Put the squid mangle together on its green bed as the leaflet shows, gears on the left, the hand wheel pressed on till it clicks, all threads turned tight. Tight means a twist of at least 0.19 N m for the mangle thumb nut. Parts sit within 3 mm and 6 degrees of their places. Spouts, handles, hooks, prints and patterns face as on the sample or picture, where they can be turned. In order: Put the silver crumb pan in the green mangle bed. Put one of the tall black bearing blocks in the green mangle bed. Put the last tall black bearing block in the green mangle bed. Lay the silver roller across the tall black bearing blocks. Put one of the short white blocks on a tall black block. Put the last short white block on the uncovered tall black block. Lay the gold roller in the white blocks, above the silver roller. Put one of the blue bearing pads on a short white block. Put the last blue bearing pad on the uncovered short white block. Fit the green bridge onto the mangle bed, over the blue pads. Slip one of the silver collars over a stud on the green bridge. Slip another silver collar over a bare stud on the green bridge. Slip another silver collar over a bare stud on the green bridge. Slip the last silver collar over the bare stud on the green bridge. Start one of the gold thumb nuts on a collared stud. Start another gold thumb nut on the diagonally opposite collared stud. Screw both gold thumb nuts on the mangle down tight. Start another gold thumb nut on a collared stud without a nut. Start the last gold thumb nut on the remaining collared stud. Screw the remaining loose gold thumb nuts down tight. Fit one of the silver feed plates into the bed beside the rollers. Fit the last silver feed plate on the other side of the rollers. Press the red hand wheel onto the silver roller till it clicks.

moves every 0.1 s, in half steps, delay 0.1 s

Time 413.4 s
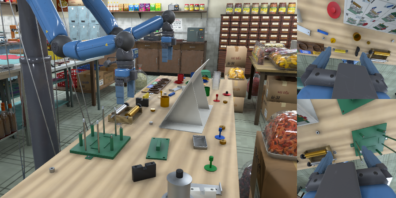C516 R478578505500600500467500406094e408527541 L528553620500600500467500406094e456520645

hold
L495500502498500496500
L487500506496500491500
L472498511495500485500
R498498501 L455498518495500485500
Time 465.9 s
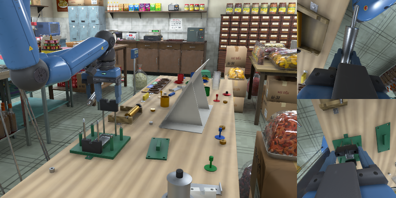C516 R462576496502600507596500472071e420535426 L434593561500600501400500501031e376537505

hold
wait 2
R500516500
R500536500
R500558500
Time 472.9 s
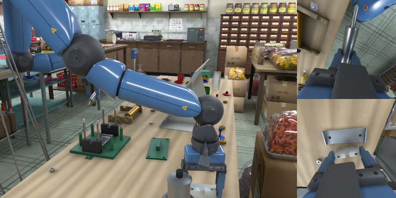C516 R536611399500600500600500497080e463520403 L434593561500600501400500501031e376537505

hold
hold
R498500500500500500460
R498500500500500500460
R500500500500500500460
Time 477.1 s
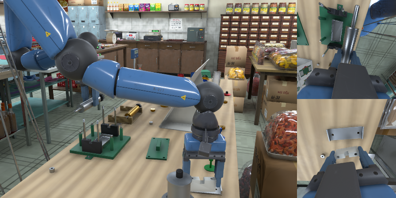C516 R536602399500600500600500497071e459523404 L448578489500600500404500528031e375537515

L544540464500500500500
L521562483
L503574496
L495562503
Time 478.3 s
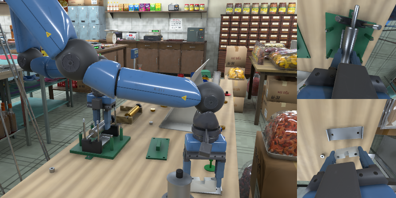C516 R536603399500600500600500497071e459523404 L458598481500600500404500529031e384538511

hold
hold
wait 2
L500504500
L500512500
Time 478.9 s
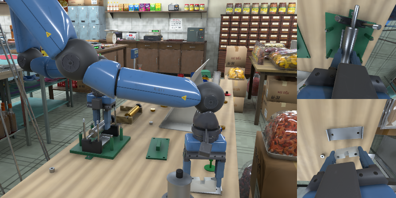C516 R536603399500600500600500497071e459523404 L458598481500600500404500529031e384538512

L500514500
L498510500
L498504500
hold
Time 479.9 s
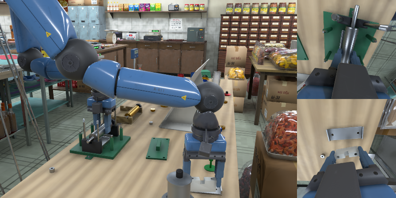C516 R536603399500600500600500497071e459523404 L458602481500600500404500529031e384538511

L498508500
L498504500
L500502500500500500500
hold
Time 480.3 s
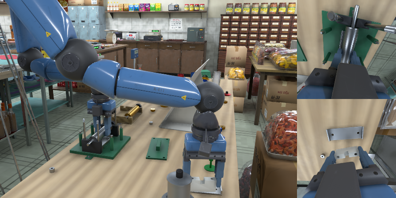C516 R536603399500600500600500497071e459523404 L458604481500600501404500529031e384538511

hold
L498506500500500500512
L498504500
hold
hold
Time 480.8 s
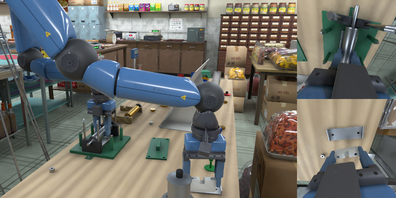C516 R536603399500600500600500497071e459523404 L458604481500600501404500529031e384538511

hold
L500500500
hold
hold
hold
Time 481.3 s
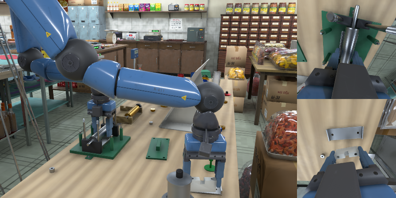C516 R536603399500600500600500497071e459523404 L458605481500600501404500529043e384538511

R484490512 L500482500
R466480525500502500500 L500458500
R443470542500506500500 L498430500
R427460554500508500500 L498410502
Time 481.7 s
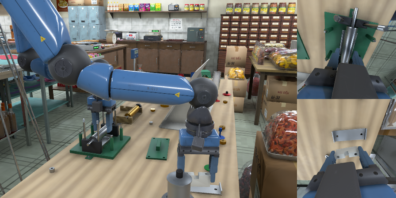C516 R532601401500600500600500497071e454526405 L458600481500600501404500529043e384538511

R416456560500508500500 L497404510
R416458562500508500500 L494410523
R416462562502506502500 L492440555
R416466562502506502500 L487472587
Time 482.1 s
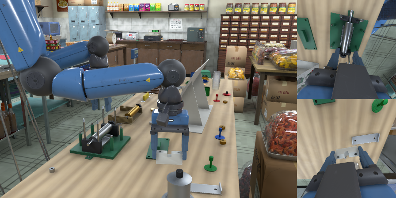C516 R513590415501600500599499490071e435534409 L457579485501600500404501529043e384538511

R413468564502508500500 L485490601
R413468566500508500500 L483494599
R413468564500508502500 L486496579
R414470562502508502500 L490498553
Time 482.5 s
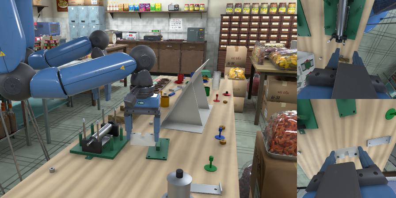C516 R495583429501600500599499484071e419537410 L454576506500600500404500529043e377538512

R416470562502508500500 L496500526
R415470564502508500500
R413470564502506502500
R413472564502506502500
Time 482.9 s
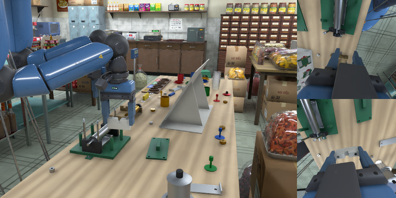C516 R476576442501600500598499479071e408538407 L453576510500600500404500529043e376537512

R415482564502508502500
R420496561500508502500
R432504550500506502500
R448508539
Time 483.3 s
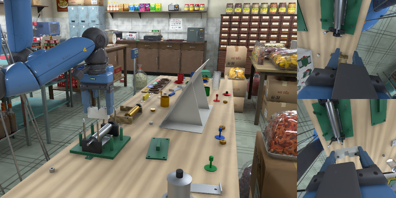C516 R458573455501600500596499473071e403537402 L453576511500600501404500529043e376537512

R466510525502502502500
R479508517
R491502509500502500500
R497500504
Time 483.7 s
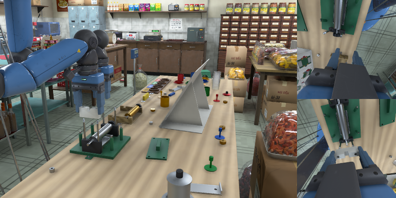C516 R451575460500600500596500472071e403537400 L453576510500600501404500529043e376537512

hold
hold
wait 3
R500508500
R502518500
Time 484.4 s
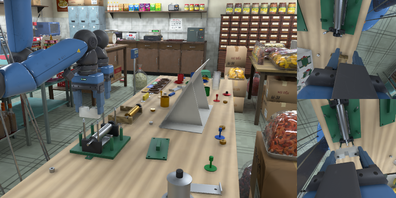C516 R451575461500600500596500472071e403537400 L453576511500600501404500529043e376537512

R502522500
R500520500502500500500
R498518500
R500514500
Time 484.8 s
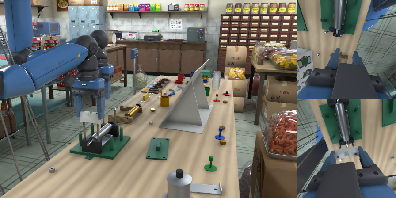C516 R452580461500600501596500472071e403537399 L453576511500600501404500529043e376537512

hold
hold
R500500500
hold
R500502500
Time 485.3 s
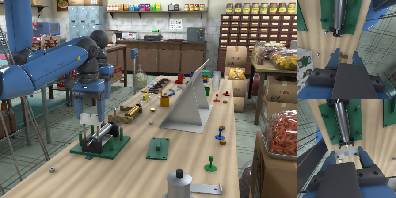C516 R452581461500600501596500472071e402537399 L453576511500600501404500529043e376537512

R498514500
R498530500
R500550500
R500564498
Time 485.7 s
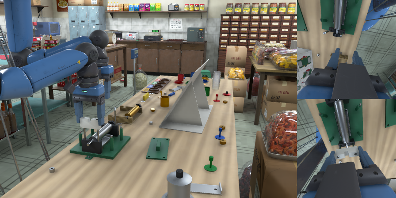C516 R451585461500600501596500472071e402537398 L453576511500600501404500529043e376537512

R500554498
R500534500
R500514500
hold
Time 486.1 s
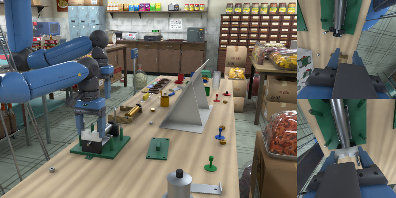C516 R452596460500600501596500472071e401537398 L453576511500600501404500529043e376537512

hold
R500500500500500500512
hold
hold
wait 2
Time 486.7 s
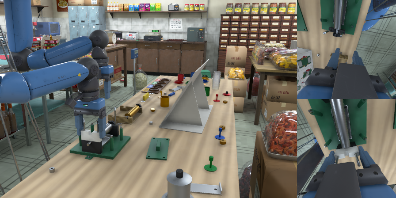C516 R452597460500600501596500472082e401537398 L453576511500600501404500529043e376537512

hold
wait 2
R500480500
R500458500
R500434500
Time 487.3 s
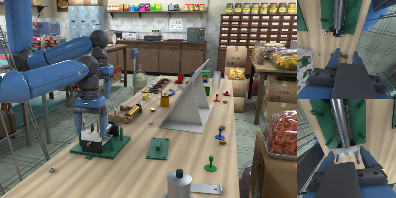C516 R452594460500600501596500472083e401537398 L453576511500600501404500529043e376537512

R500418500
R500426500
R500450500
R500476500
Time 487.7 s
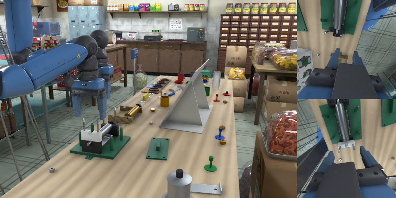C516 R452578460500600501596500472083e402537399 L453576511500600501404500529043e376537512

hold
hold
hold
B501501500
B503504500
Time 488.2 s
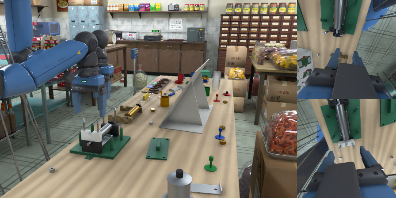C516 R452577460500600501596500472083e403537400 L453576511500600501404500529043e376537512

B505509500
B508515500
B511520500
B514524500
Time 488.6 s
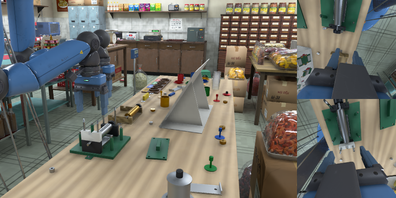C516 R453576465500600501596500472083e404537404 L454576515500600501404500529043e377537516

B517528500
B519532500
B521536499
B523540499
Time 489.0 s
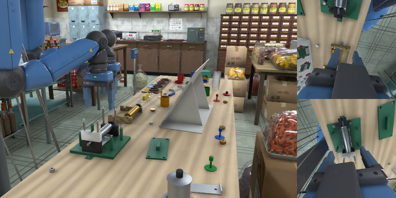C516 R457577478500600501596500472083e408537417 L458576528500600501404500529043e381537529

B526544500
R499498504 B528547500
B530550500
B531553499
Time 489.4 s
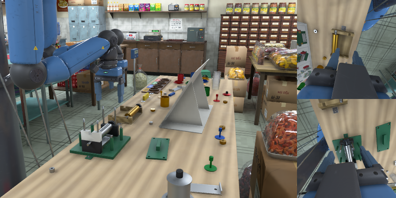C516 R464576502500600501596500471083e414537438 L465576552500600501404500529043e387537550

B532555499
B534557499
B535559500
B536561500
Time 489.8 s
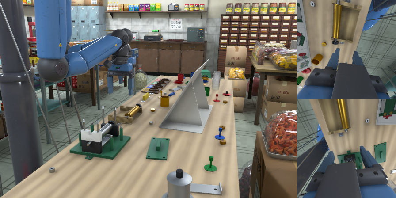C516 R472576529500600501596500471083e422537465 L474576579500600501404500529043e395537577

B536562500
B537563499
B537564499
B537564500
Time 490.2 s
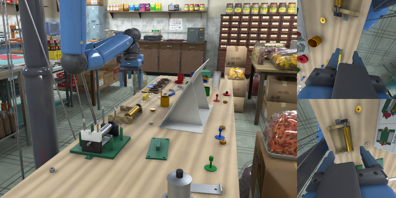C516 R480576556500600501596500471083e431537495 L482576606500600501404500529043e405537608

B537563500
B537562499
B536560499
B535559500
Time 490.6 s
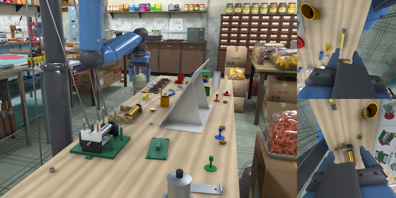C516 R490576587500600501596500471083e441537526 L491576637500600501404500529043e414537639

B534558500
B533556499
B531553499
B529550500
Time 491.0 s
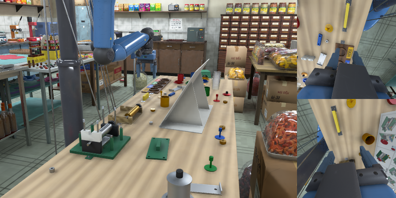C516 R500576618500600501596500471083e449537554 L501576668500600501404500529043e423537667

B527547500
B526544500
B524540500
B522536500
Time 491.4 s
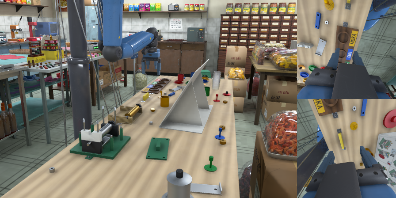C516 R506576641500600501596500471083e456537578 L508577691500600500404500529043e430537690

B519532499
B516528499
L498498498 B514524500
B511519500
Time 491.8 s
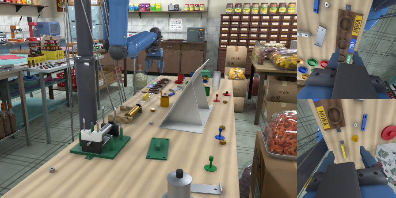C516 R511576656500600500596500471083e461537594 L513577706500600500404500530043e435537706

B508515500
B505510500
B503505500
hold
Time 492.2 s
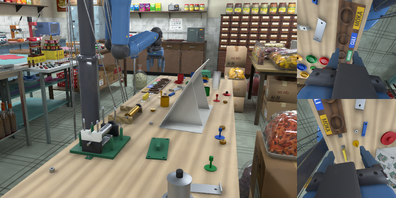C516 R513576662500600500596500471083e464537601 L515577712500600500404500530043e437537714

hold
R516504504500500500497
R534512517
R556520530
